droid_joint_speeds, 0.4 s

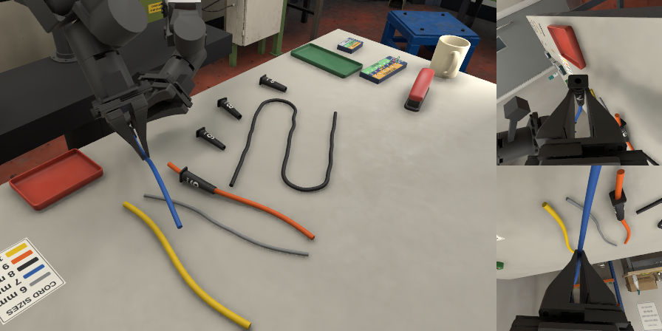R joints 13 13 103 25 104 35, 504 -215 99, 64 -10 -76, 38 90 20, 6. L joints 41 34 105 -17 56 51, 373 -141 59, 16 -89 -43, 26 46 -85, 16. Camera 914 -521 497, -43 63 -64, 79 61 6

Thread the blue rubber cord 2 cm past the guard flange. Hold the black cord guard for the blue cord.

[0.10, -0.14, 0.21, 0.01, -0.05, 0.03, 1.00, 0.00, 0.00, 0.00, 0.00, 0.00, 0.00, 0.93]
